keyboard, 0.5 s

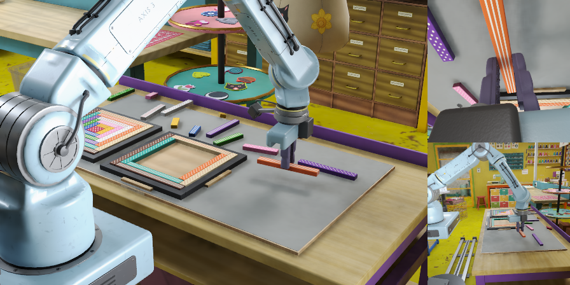R 152 578 1199, 0 100 0, -48 0 -88, 15. Base. Camera 1352, 0 41 91, 100 1 0

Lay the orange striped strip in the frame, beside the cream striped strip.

> a88 r14 w63 i1 e4 j2 x15
